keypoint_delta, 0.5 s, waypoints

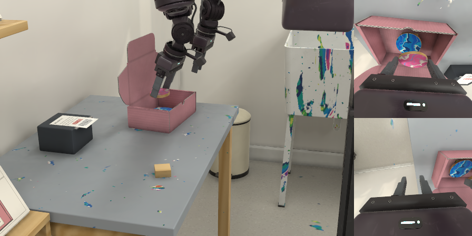R 62 450 1755, -24 97 8, -33 0 -94, 35. L -59 469 1560, -35 93 15, -40 0 -92, 79. Base. Camera 576, -1 34 94, 100 2 0

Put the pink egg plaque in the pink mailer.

R499500499 L501564517503501507501499497 B500500499
